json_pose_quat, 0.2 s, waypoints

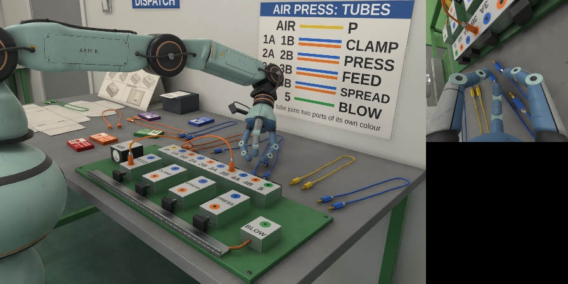R 452 -363 36, -68 -23 -69, 65 23 -72, 26, tips 0 -21 147, 18 11 146, -18 11 146. Base. Camera -382 -778 406, 78 52 -34, 55 -83 0
{"arm": {"position": [0.452, -0.363, 0.036], "rotation": [0.229, -0.532, -0.751, 0.317], "gripper": 0.026, "thumb": [0.000, -0.021, 0.147], "index": [0.018, 0.011, 0.146], "middle": [-0.018, 0.011, 0.146]}, "base": [0.000, 0.000, 0.000]}

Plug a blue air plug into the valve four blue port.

{"arm": {"position": [0.440, -0.364, 0.031], "rotation": [0.226, -0.535, -0.749, 0.318], "thumb": [0.000, -0.019, 0.146], "index": [0.017, 0.010, 0.146]}}
